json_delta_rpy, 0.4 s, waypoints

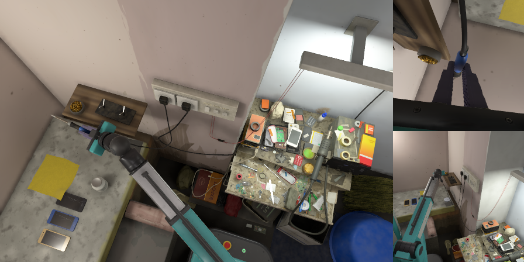R 436 798 927, 20 83 -52, -98 13 -17, 15. Camera 134 214 2075, 36 11 -93, 30 -96 0

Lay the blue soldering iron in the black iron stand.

{"arm": {"position": {"x": 77.8, "y": -64.4, "z": 49.2}, "rotation": {"roll": -4.1, "pitch": -2.5, "yaw": 2.8}, "grip": 0.00}}
